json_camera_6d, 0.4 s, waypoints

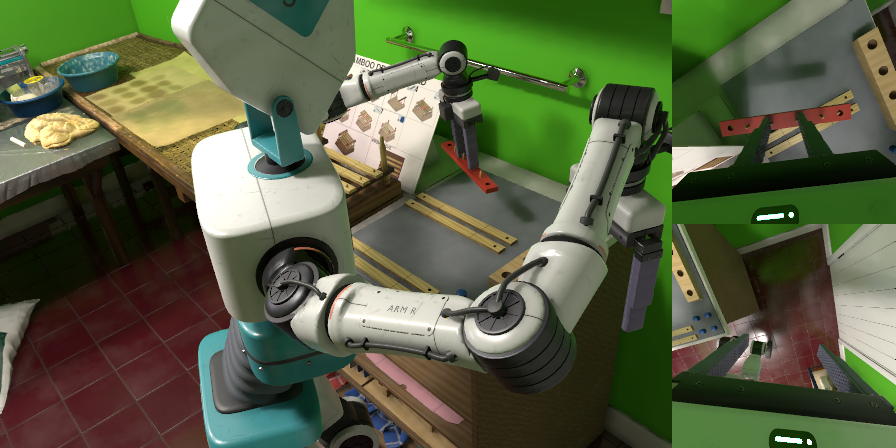R 359 86 871, 13 82 56, 24 52 -82, 128. L 315 -159 1543, 24 77 59, 28 52 -81, 51. Base. Camera 923, -13 -82 -56
{"right": {"position": [0.359, 0.086, 0.871], "rotation": [0.962, -0.238, 0.130, 0.240, 0.523, -0.818], "gripper": 0.128}, "left": {"position": [0.315, -0.159, 1.543], "rotation": [0.931, -0.355, 0.087, 0.276, 0.525, -0.805], "gripper": 0.051}, "base": [0.000, 0.000, 0.000]}

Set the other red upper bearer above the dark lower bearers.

{"right": {"position": [0.359, 0.086, 0.871], "rotation": [0.962, -0.239, 0.130, 0.240, 0.522, -0.818], "gripper": 0.128}, "left": {"position": [0.201, -0.183, 1.525], "rotation": [0.959, -0.090, -0.270, -0.171, 0.574, -0.800], "gripper": 0.041}, "base": [0.000, 0.000, 0.000]}
